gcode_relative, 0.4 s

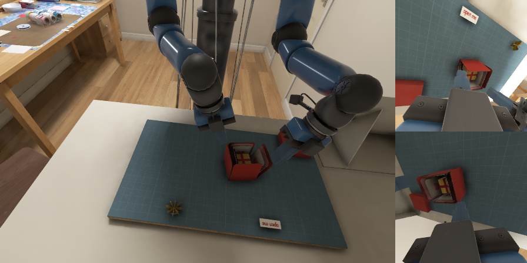R 468 65 116, -6 37 -93, 17 -91 -37, 0. L 520 212 122, 7 -35 -94, 17 -92 35, 0. Base. Camera 849 10 537, -68 -3 -73, -12 99 6

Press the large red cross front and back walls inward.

T1 G91 G1 X34.9 Y2.3 Z-14.9 A-1.3 B-0.2 C0.0 S0.0
T2 G91 G1 X-33.9 Y12.4 Z-19.9 A0.4 B0.1 C0.0 S0.0
